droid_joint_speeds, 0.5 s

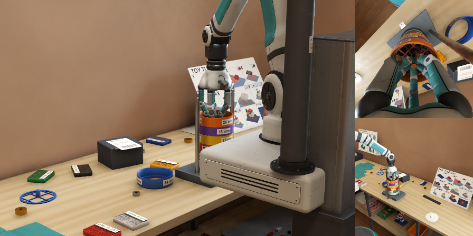R joints 30 18 114 0 49 -29, 472 -236 196, 0 0 -100, 100 -2 0, 9, tips 0 -13 146, 11 -4 146, 7 10 146, -7 10 146, -12 -4 146. Torso joints 653. Base. Camera -637 1180 646, 65 -72 -25, -74 -67 0

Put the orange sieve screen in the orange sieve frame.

[0.00, -0.02, -0.01, 0.00, 0.02, 0.00, 0.93, 0.000, -0.021, 0.012, 0.034, -0.009, 0.020, 0.017, 0.024, 0.016, -0.020, 0.026, 0.018, -0.030, -0.009, 0.018, 0.000, 0.000, 0.000, 0.000]
